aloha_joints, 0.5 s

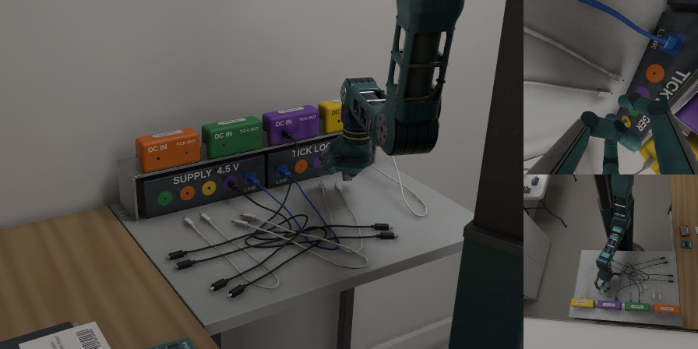R joints 41 1 90 0 -92 1, 383 -260 869, 48 -42 -77, 57 -51 64, 32, tips 0 30 107, 19 11 152, -19 11 153. Torso joints 826. Base. Camera -411 1004 1563, 57 -70 -43, -77 -63 0
[0.708, 0.023, 1.573, 0.004, -1.597, 0.012, 0.22, 0.000, 0.030, 0.107, 0.019, 0.011, 0.152, -0.019, 0.011, 0.153, 0.826, 0.000, 0.000, 0.000]

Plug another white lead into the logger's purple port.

[0.704, 0.041, 1.401, -0.004, -1.444, 0.017, 0.22, 0.000, 0.030, 0.107, 0.019, 0.011, 0.152, -0.019, 0.011, 0.153, 0.826, 0.000, 0.000, 0.000]
